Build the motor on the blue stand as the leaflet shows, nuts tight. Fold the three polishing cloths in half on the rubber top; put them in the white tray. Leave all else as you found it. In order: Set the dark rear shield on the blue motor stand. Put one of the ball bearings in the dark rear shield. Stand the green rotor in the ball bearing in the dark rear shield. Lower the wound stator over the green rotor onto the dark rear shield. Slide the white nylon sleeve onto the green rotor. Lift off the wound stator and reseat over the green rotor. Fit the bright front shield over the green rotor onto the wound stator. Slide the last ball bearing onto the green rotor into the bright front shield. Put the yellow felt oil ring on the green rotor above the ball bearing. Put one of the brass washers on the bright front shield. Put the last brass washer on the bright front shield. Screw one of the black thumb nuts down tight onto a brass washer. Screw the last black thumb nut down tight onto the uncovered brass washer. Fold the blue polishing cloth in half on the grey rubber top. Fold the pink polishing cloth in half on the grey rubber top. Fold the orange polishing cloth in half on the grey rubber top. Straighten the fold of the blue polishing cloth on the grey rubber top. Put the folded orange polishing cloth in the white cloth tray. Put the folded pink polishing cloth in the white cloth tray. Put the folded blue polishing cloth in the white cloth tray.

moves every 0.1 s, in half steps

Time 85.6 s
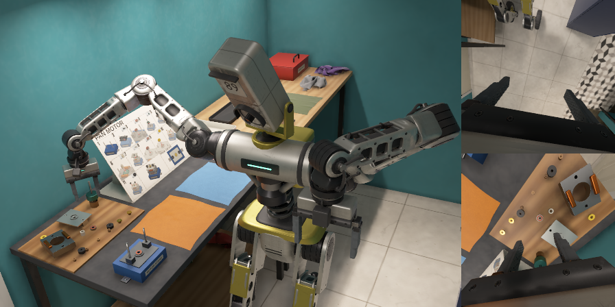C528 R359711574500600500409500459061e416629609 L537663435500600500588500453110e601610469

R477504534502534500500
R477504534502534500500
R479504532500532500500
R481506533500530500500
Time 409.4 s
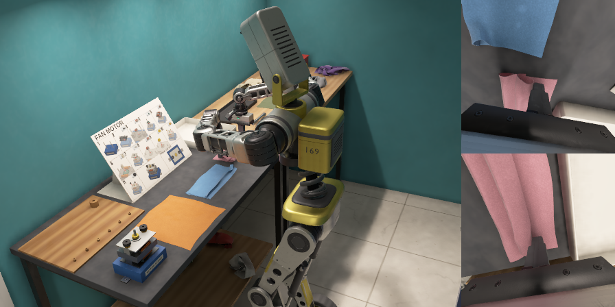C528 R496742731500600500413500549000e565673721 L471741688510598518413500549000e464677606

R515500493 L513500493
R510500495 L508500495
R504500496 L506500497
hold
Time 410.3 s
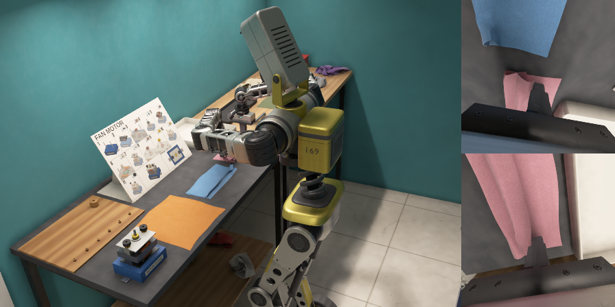C528 R497740730500600500413500549000e568672721 L473739687511598518413500549000e462676605

R501464490 L506466498
R515472483 L519474491
R530486480 L532488483
R534498481 L536500479
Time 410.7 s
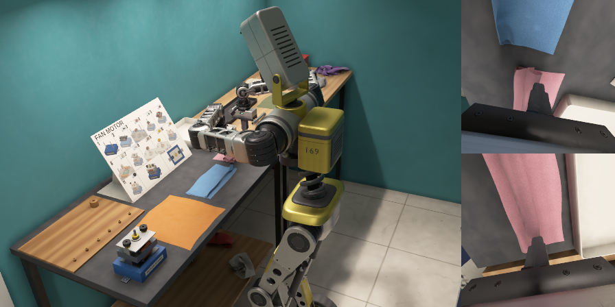C528 R500734726500600500413500549000e572670721 L477734685510598518413500549000e460673604

R532506483 L534506481
R523518486 L525516488
R513526491 L515524493
R506528497 L506526497
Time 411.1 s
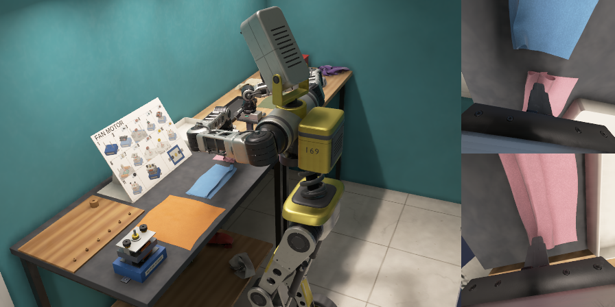C528 R505737723500600500413500549000e576669721 L482737682510598518413500549000e459675602

R502524500 L502522498
R500520500 L500518500
R498514500 L500514500
R500510500 L500510500
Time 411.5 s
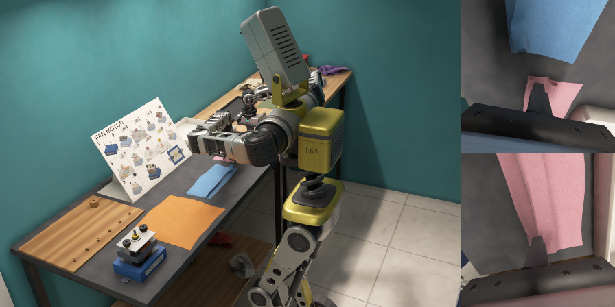C528 R505741723500600500413500549000e576670721 L482741682511598518413500549000e460678602

R502508500 L500508500
hold
hold
hold
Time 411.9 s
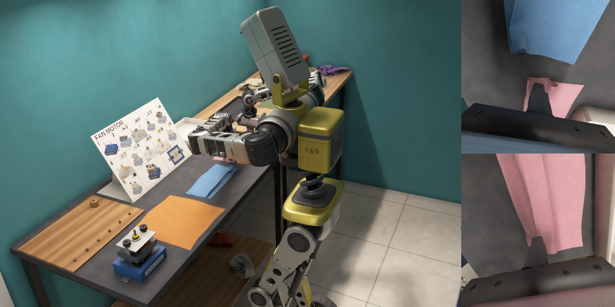C528 R505742723500600500413500549000e576670721 L483742682510598518413500549000e460678602

hold
R496502504e494496502 L494502503
R489502507e486496503 L490502505
R485502509 L487504507
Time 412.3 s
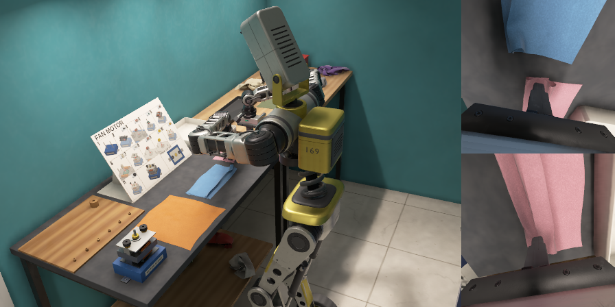C528 R505742724500600500413500549000e574670721 L482742682510598518413500549000e460678602

R485502507 L487502507
R485502509 L485502509
R483502509 L483502509
R483502509 L485502509
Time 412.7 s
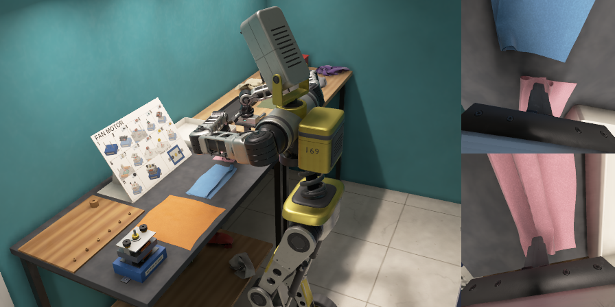C528 R502742726500600500413500549000e572671721 L479742684511598518413500550000e461678603

R485502507 L485504509
R485502509 L485502507
R485502509 L485502507
R485502509 L485502509
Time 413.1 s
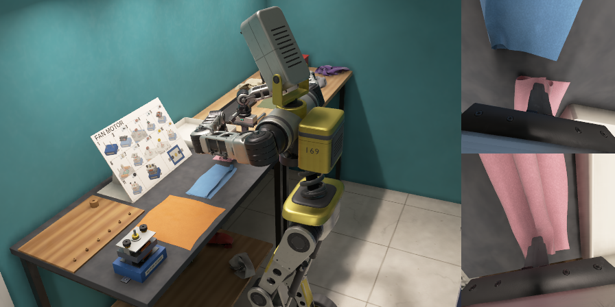C528 R499742727500600500413501549000e569671721 L476742685511598518413500549000e462678604

R485502509 L487502509
R483502509 L487504509
R485502509 L487502507
R490502505 L492502505
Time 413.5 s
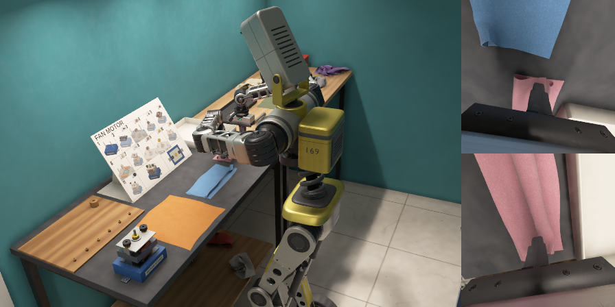C528 R496742729500600500413501549000e566672721 L473742687511598518413500550000e464678606

hold
hold
hold
R498494502500500500510 L498494502500500500510e498488500
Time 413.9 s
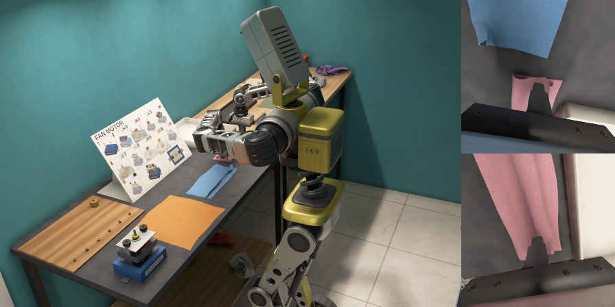C528 R496742729500600500413500549000e566672721 L473742687511598518413500549000e464678606

R498484502 L498484502
R500472500 L502472500
R506466498502500502513 L506466497500500502512
R517470493 L515472491500500504500
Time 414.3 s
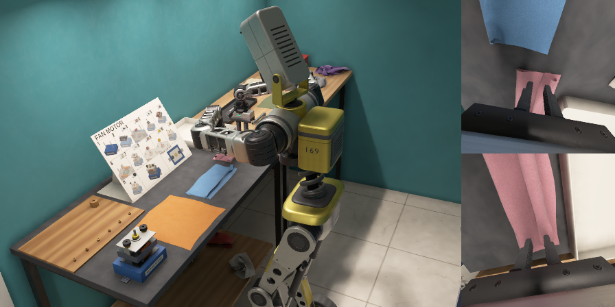C528 R497736729500600500413499549023e567670722 L474736687510598518413499549022e462674606

R525482488502500502510 L525486486500500504511
R531496488502502504500 L530498482498500504500
R529508488 L527508484498500504500
R521518492500500502500 L519518490500500504500
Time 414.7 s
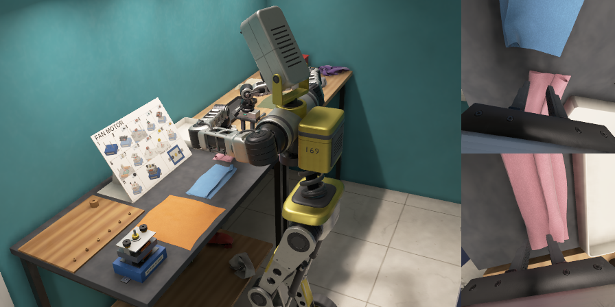C528 R503736726497600501413497550033e575668721 L479736683506598517413497549033e460673604

R510526497 L511524493500500502500
R504526498 L504524496
R502522500500500500503 L502522500500500500503
R500518500 L500518502
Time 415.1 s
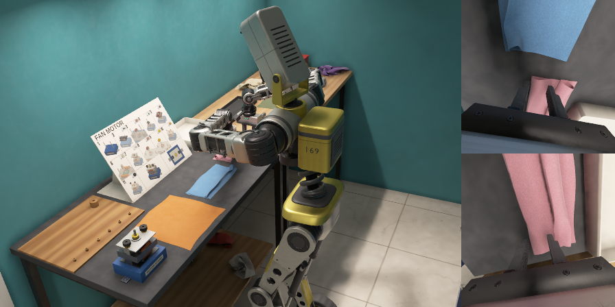C528 R504741726497600501413497549036e576669721 L480741683506598517413496549036e461676604

R500514500 L500514500
R500510500 L500510500
R500506500 L500506500
hold
hold
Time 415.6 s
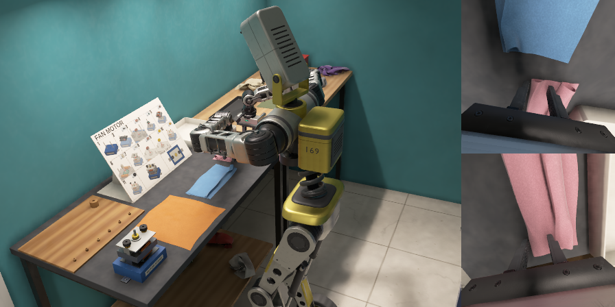C528 R504743726497600502413497549036e575670721 L480742683506598517413496549036e461677604

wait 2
R500502500
hold
R500502500500500500490 L500502500498500500494
R502502498500500500490 L502502498
R504502498500500500497 L506502497500500500492
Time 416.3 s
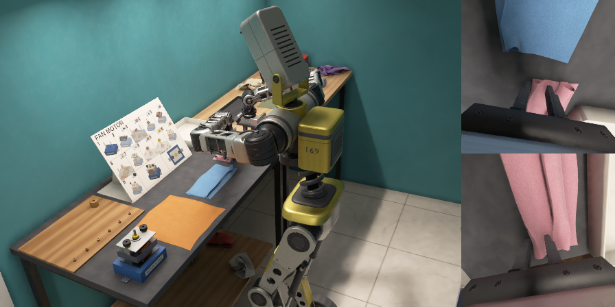C528 R504743726497600502413496549026e575670721 L480742683505598517413496549030e462677604

R506502497 L506502497
R506502497500500498493 L506502497500500498495
R506502497 L506502497
R506502497500500500495 L506504497498500500494
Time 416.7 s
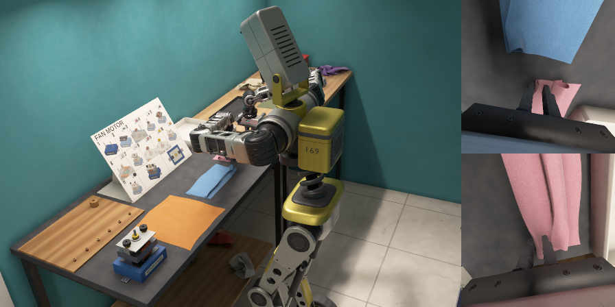C528 R505743725497600502413496549017e576669721 L482742682506598517413496549018e461677603

R506502497 L508504497
R506502497498500500494 L506504495500500500494
R508502497498500500494 L509502493500500498494
R510502497 L511506493
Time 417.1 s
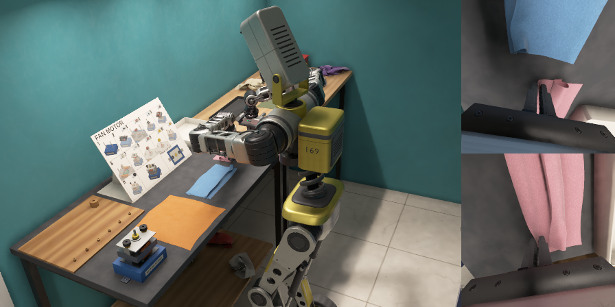C528 R506743724496600502413496549005e578669720 L483742682505598518413496549006e460677603

R508502497500500498500
Le500494502
hold
hold
